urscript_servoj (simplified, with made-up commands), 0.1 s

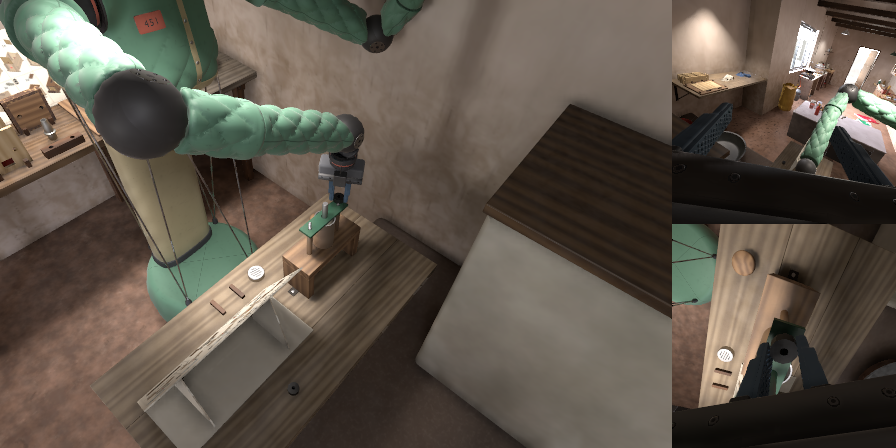R joints 99 16 -121 106 -90 60 -32, 660 75 265, 0 0 -100, 87 50 -1, 28. L joints 47 44 9 109 -70 78 -20, 702 409 855, 41 -91 -7, -91 -42 0, 110. Torso joints 879. Camera 1096 -593 1084, -35 54 -76, 79 60 6
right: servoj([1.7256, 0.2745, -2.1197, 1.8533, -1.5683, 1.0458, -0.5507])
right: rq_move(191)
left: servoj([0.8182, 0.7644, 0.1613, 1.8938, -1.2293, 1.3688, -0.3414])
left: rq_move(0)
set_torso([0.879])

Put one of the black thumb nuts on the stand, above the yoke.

right: servoj([1.7193, 0.2731, -2.1227, 1.8504, -1.5745, 1.0421, -0.5490])
right: rq_move(255)
